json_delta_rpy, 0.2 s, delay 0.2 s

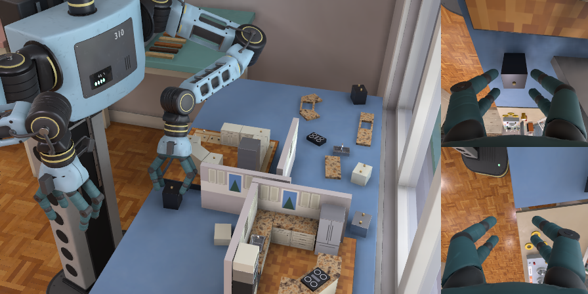R 327 -351 227, 0 0 -100, 99 16 0, 56, tips 19 -36 131, 19 36 131, -19 36 131, -19 -36 131. L 312 -33 61, 14 -39 -91, 94 35 0, 50, tips 19 33 131, 19 -33 131, -19 -33 131, -19 33 131. Base. Camera 950 -786 894, -44 68 -59, 84 54 0

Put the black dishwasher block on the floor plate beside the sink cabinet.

{"left": {"position": {"x": 0.3, "y": -0.1, "z": -0.4}}}
